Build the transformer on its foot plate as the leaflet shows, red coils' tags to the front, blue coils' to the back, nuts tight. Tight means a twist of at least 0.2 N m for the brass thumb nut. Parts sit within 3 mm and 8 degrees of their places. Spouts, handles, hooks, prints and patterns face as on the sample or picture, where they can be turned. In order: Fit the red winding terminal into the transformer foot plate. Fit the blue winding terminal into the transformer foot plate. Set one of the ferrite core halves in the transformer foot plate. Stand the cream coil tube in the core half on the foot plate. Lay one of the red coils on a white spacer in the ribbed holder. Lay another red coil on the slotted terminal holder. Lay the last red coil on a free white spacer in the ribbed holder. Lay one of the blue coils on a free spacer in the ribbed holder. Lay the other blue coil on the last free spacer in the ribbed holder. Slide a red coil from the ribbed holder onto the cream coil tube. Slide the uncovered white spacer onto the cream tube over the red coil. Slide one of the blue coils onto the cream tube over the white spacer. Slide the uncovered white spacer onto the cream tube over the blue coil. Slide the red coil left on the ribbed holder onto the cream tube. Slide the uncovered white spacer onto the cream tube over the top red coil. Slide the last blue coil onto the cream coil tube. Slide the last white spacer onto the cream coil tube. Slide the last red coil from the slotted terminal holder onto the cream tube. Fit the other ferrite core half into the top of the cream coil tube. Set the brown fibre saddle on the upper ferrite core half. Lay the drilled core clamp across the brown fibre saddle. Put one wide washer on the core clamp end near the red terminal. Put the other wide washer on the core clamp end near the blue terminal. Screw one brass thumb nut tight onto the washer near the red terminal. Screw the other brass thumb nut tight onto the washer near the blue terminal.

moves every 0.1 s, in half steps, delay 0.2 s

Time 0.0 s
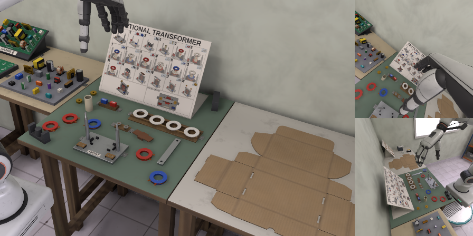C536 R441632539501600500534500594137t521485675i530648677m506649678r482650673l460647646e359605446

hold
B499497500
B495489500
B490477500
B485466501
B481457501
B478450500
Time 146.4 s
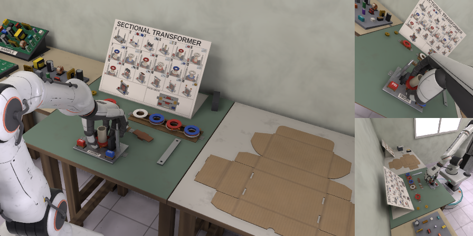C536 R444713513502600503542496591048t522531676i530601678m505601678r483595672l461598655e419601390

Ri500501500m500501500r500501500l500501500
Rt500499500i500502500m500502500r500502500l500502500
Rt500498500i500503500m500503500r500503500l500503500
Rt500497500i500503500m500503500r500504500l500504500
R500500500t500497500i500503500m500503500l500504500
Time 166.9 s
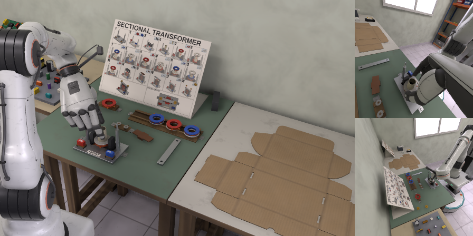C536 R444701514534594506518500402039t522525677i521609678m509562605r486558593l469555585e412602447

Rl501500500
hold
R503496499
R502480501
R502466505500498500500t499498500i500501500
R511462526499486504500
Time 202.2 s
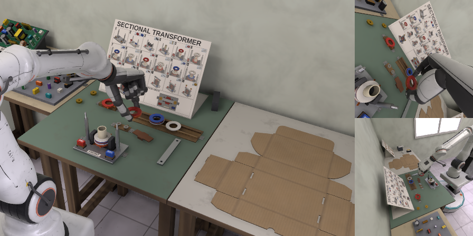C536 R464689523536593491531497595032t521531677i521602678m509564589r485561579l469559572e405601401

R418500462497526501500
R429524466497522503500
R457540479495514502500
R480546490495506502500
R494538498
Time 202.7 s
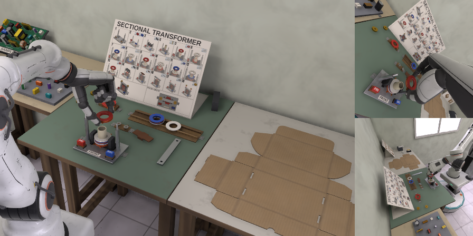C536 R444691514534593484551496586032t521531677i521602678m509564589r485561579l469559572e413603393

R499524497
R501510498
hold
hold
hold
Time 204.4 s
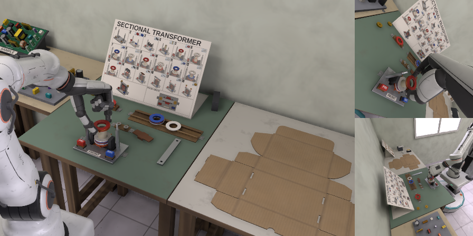C536 R444697514533593483550498587031t521531677i521602678m509564589r485561579l469559572e413602396

R501508498
R501508498
R502510501
R502518501
R500526500
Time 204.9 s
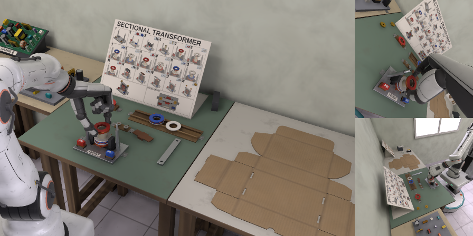C536 R444700513534593484548498588031t521531677i521602678m509564589r485561579l469559572e413602396

R501528498
R501526498
R500518500
R500512500
hold
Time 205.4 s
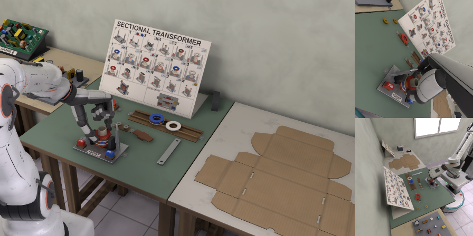C536 R444707514534593484548498588031t521531677i521602678m509564589r485561579l469559572e412601400

hold
Rt501510499i501491499
Rt500503500i500497500
Rt500499500i500501500l500500501
Rt500499500i500501500l500500501
Rt500498500i500502500l501500500
Rt500498500i500502500l501500500
R500500500t500496500i500503500
Rm500499502r500499502l500499502
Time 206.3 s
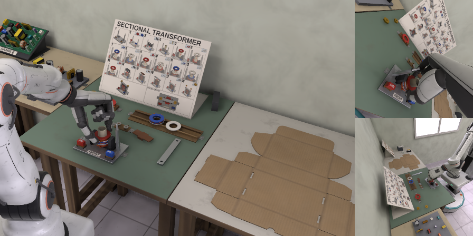C536 R444708513534593484548498588035t521528677i521605678m509564589r485561579l469559572e412601400

Rm500499508r500500505l500500504
Rm500499508r500498505l501499505
R500498500m500500509r500497509l502496506
R500488500m500499508l502497507
R501474498m500499507r500501505
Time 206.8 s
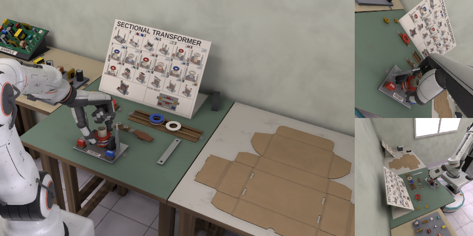C536 R444708514534593484548498588039t521525677i521608678m509563598r485559586l469557578e412601400

R501462498r500500503
R500456500m500500502r500500503l500500502
R502464501
R502478501r500499502
R502486501m500500501l501500501
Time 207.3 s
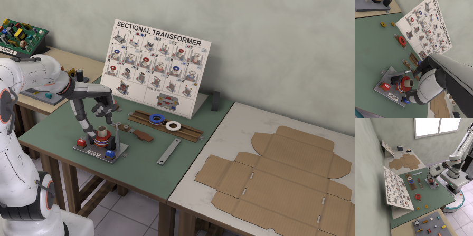C536 R444699513534593484548498588039t521525677i521608678m509562605r486558593l469555584e413603395

R500492500
R500496500
hold
hold
R503482499
R507468503t500498500i500502500
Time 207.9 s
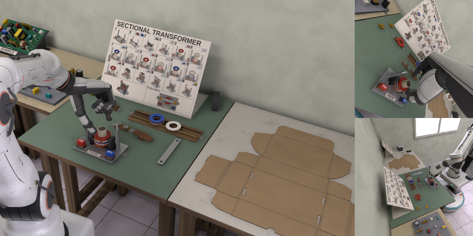C536 R444697514534593484548498588039t521525677i521608678m509562605r486557594l470555585e413603395

R529466513t500497500i500503500
R554478525
R572498536500498500500
R581516540502498501500
R585526540502498501500
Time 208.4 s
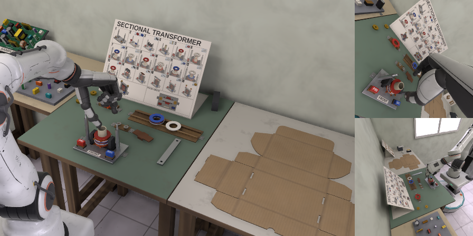C536 R452690518534593484547498588042t521523677i521610678m509562606r486557594l470555585e409602399

R587526540
R587526542503498499500
R585526542504498500500
R585526540504498500500
R585524540
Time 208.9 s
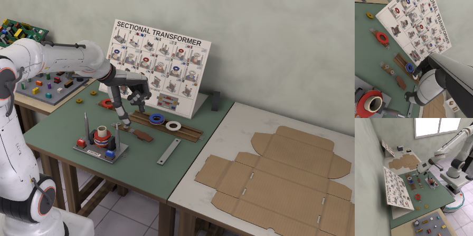C536 R475697529532593484546500589043t521523677i521611678m509562606r486557594l470555585e411599419

R587524542503496497500
R583526541
R571526534503498499500
R556526526
R533524515
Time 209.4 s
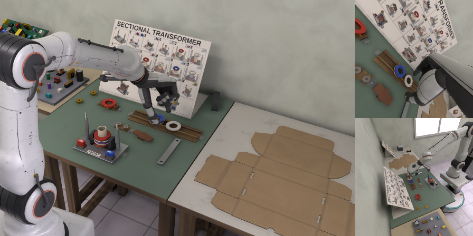C536 R498705540532594485544499590043t521523677i521611678m509562606r486557594l470555585e421601438

R511524504
R501516498
R499510497
hold
hold
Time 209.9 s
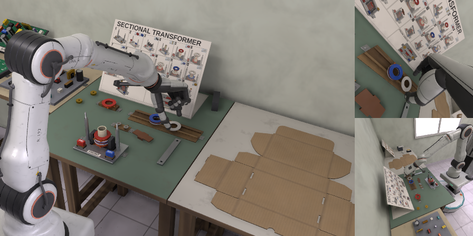C536 R505711543532594486544499590043t521522677i521611678m509562606r486557594l470555585e425602443

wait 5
R499498497
hold
hold
hold
R497512497502500501500
R498526495
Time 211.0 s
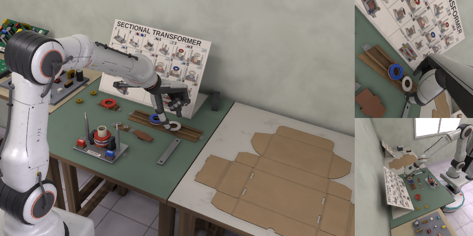C536 R504711543532594486544498590043t521522677i521611678m509562606r486557594l470555585e425602443

R498528495
R498518499
R498508499
hold
hold
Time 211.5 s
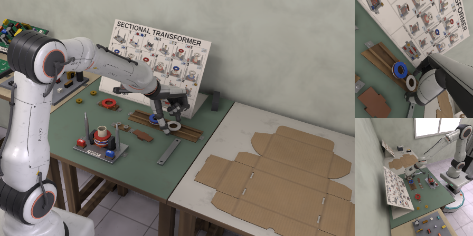C536 R504717543532594487544498590043t521522677i521611678m509562606r486557594l470555585e426603444

Rt500505500i500497500
Rt500507500i500494500
hold
Rt500505500i500494500
Rt500505500i500494500
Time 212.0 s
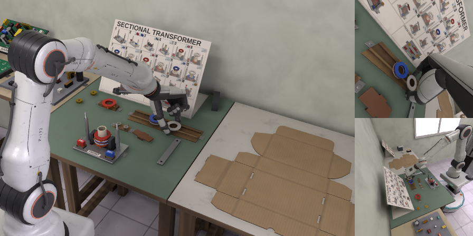C536 R504717543532594487544498590035t521528677i521606678m509562606r486557594l470555585e426603444

Rt500501500i500498500
Rt501504499i501495499m500500498r500500498l500501498
Ri501494499m500499495r500500496l501500496
Rt501507499i501493499r500500496l501501496
Rt500506499m500500495r500500496l501501496
Rm500500495r500500496l501501496
Rr500501496l500501497
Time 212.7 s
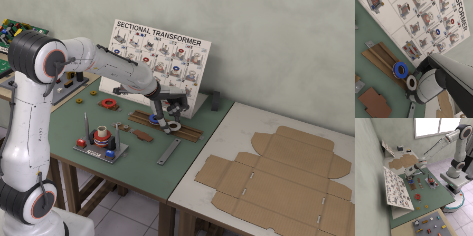C536 R504717543532594487544498590032t521530677i521605678m509561601r486557590l470556581e426603444

R501496498m500500496r500501497l500501497
R501486498
R497470497m500501498r500502498
R488448493
R476434489
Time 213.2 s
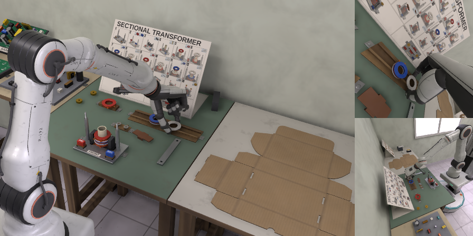C536 R504715543532594487544498590032t521530676i522604678m509562595r486558585l469558576e425602443

R453438477
R432452465500502500500
R418464457
R412476455499502502500
R412482455
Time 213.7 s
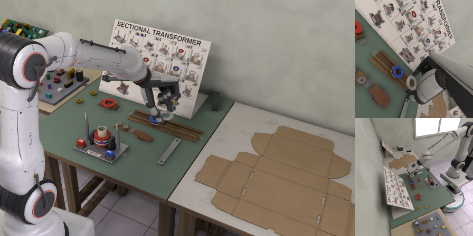C536 R492700537533594488545496589032t521530676i522604678m509562594r486559584l469558576e414599427

R412482455497504503500
R412480455
R412482457
R412482457497502501500
R412484455
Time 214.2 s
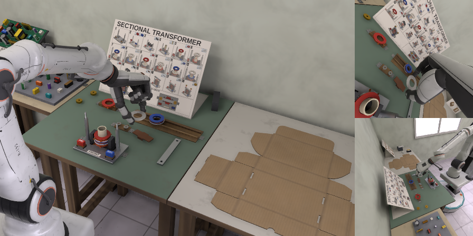C536 R467694525532594487546496589032t521530676i522604678m509562594r486559584l470558576e408600406

R416488457497504503500
R425498462
R451518477
R476534489
R493532495
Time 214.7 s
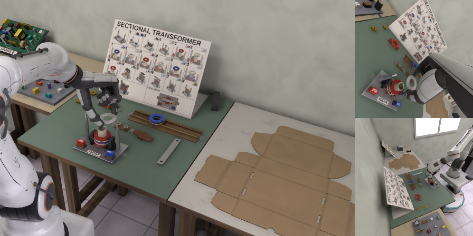C536 R445692514532594487548496588032t521530676i522604678m509562594r486559584l470558576e412604392

R500520500
hold
R501502498
hold
R500500500
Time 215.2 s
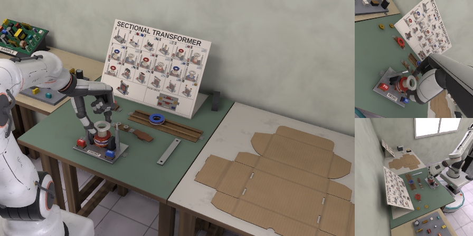C536 R444698513531594485548498588032t521530676i522604678m509562594r486559584l470558576e412603394

hold
hold
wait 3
R502500501
hold
hold
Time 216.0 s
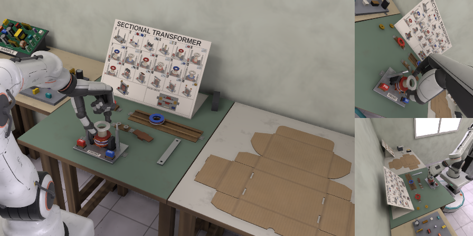C536 R444698513531594485548498588032t521530676i522604678m509562594r486559584l470558576e412603394

hold
R501504498503500499500
R499508497504500500500
R501508498504500500500
R500508500
R500512500
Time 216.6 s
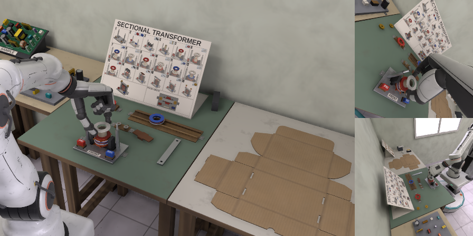C536 R444699513531594487548496588032t521530676i522604678m509562594r486559584l470558576e412603393

R500514500
R503520499
R503524499
R501522498
R498514499
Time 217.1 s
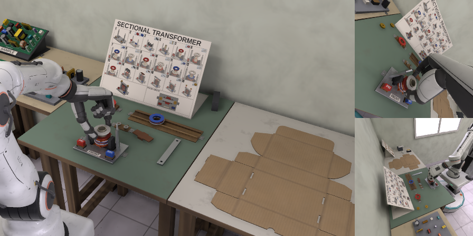C536 R444704513532594487548496588032t521530676i522604678m509562594r486559584l470558576e412603395

R500506500
hold
hold
hold
Rt501503500i500496500
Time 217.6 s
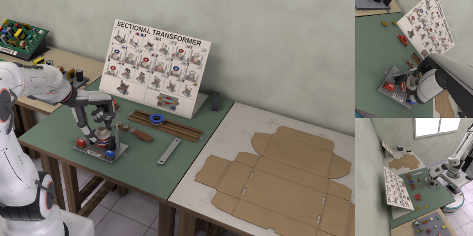C536 R444706513532594487548496588032t521530676i522604678m509562594r486559584l470558576e412602396

Rt499500500i500499500
R500500500t500499500i500501500
Rt500498500i500502500
Rt500498500i500502500
Rt500497500i500503500
Rm500500502r500499502l500499502
Rt501498500m500499506r500499503l501498504
Rm500500508r499501505l501497504
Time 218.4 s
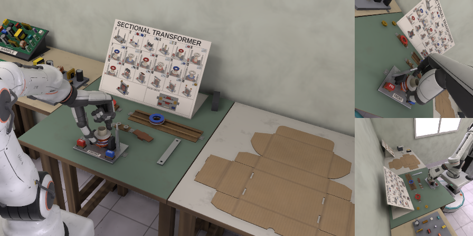C536 R443706513532594487548496588037t520527677i521608679m509562594r486559584l470558576e412602396

Rm500500508r499501505l501498504
R500492500t500499500r500500503l500500503
R501482498m500500503r500500503l500500502
R501472498r500499502l500500502
R502468501r500499502l501500502
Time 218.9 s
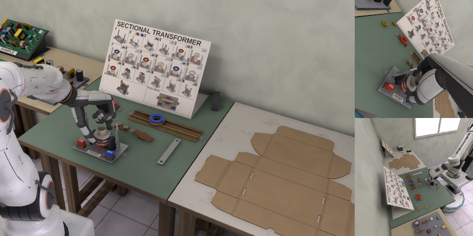C536 R443705513532594487548495588039t521525677i521609679m509562604r486559590l470555582e412603395

R500470500
R500476500r500499501
R500484500r500499501
R502492501500502500500
R502496501
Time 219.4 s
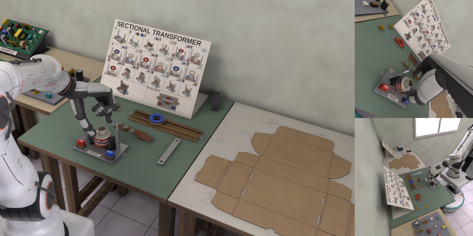C536 R443698513532594488548495588039t521525677i521609679m509562605r486558593l470555584e412604392

hold
hold
R504484501
R510472508501502503500t500498500i500501499
R535480526504512506500
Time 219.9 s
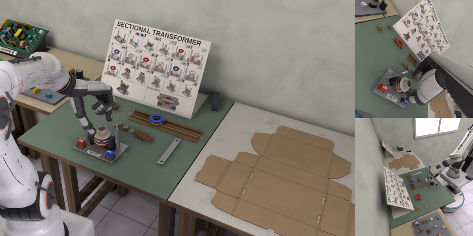C536 R444696514532594487549495587039t521525677i521609679m509562605r486557594l470555584e412604392

R559498547505520510500i500501500
R574510559508524514500
R577512560510524513500
R580512559511526511500
R578512558513526511500
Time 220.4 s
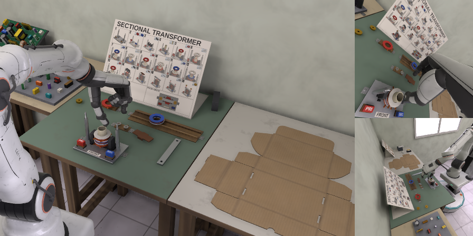C536 R458695526519597488564497577042t521523677i521610678m509562605r486557594l470555584e409600409

R579512561513526510500
R579512561514524508500
R577512560514526508500
R574514557514526508500
R560526545513520505500
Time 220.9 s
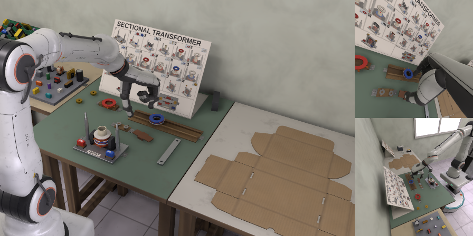C536 R479699543505600495581499559042t521523677i521610678m509562605r486557594l470555584e416599433

R542536529510514502500
R522534515
R507528505505502498500
R498518499
R497510497
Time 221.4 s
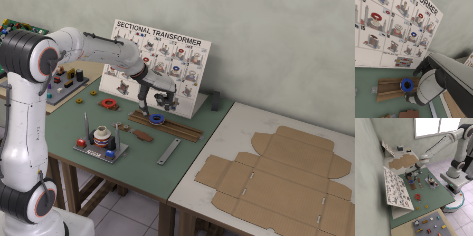C536 R489707551501600501587498549042t521523677i521610678m509562605r486557594l470555584e422602444

hold
hold
R500498500
hold
hold
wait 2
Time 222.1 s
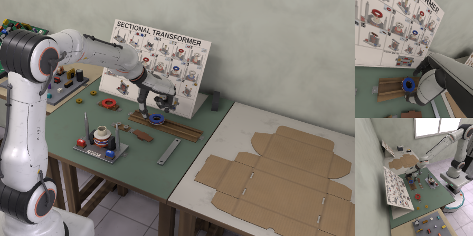C536 R489709551502600502587497549042t521523677i521610678m509562605r486557594l470555584e422602444

hold
R500498496
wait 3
R498506499498498499500
R499514497498494499500
R501520498
R501520498500498500500
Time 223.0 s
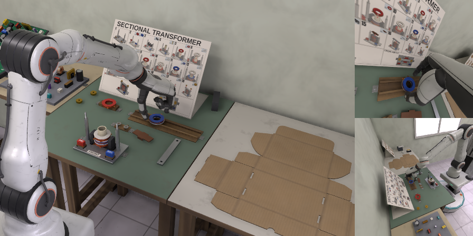C536 R489710550502600501586497551042t521523677i521610678m509562605r486557594l470555584e422602444

R498518499
R499510497
R501504498
hold
hold
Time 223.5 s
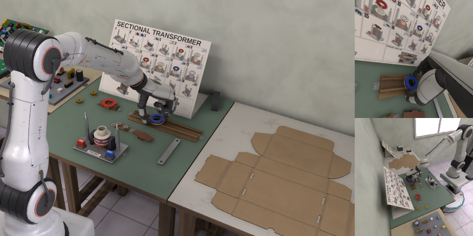C536 R489715550502600501585497552042t521523677i521610678m509562605r486557594l470555584e423603446

hold
Rt500506500i500495500
hold
Rt500506500i500494500
Rt500505500i500494500
Rt500504500i500494500
Rt500500499i500498500
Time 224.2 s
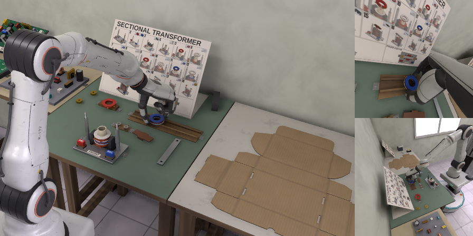C536 R489715550502600501585497552033t521529677i521604678m509562605r486557594l470555584e423603446

Rt501504499i501494499m500500499r500500499l500501499
Rt501510499i501490498m500500495r500500496l501501497
Rt501513498i501487497l501501496
Rm500500495r500500496l501501496
Rt500513498i501487498m500500496r500500496l501501496
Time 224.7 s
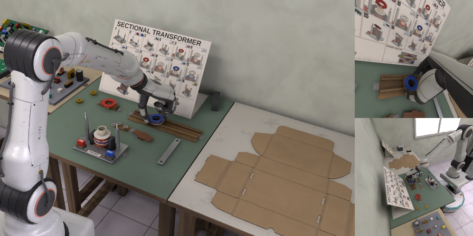C536 R489715550502600501585497552030t522530677i522602678m509562601r486557590l470556582e423603446

Rm500500496r500500496
Rm500500496r500501496l500501497
Rm500500496r500501496l500501497
R499492497m500500496r500501496l500501497
R499480497m500500496r500501496l500501497
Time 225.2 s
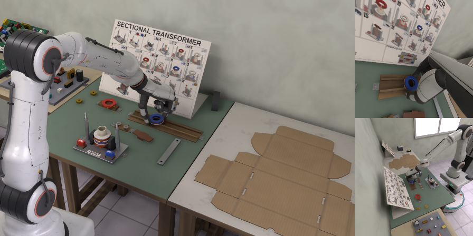C536 R489715550502600501585497552030t522531677i521602678m509562595r486558585l470558576e423603446

R492462493502502501500
R481448482500504500500m500501497r499502498l500501498
R462448466500508500500
R442462450500514500500
R433472442499518502500m500501499r500502499
